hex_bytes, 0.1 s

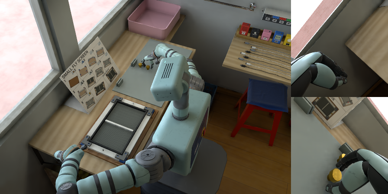R 16 1350 1481, 0 100 0, -91 0 42, 42, tips 13 12 104, 18 66 106, 4 66 105. L -412 1258 682, -8 100 4, 90 9 -42, 0, tips 12 -35 104, 18 -42 105, 4 -41 105. Base. Camera 1384, 0 75 66, 100 0 0

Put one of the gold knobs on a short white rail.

8008008008008008009277FE84E8037F67BF7FF8027BE7FB800800800800800800FFF800800800800800800800800800800800800
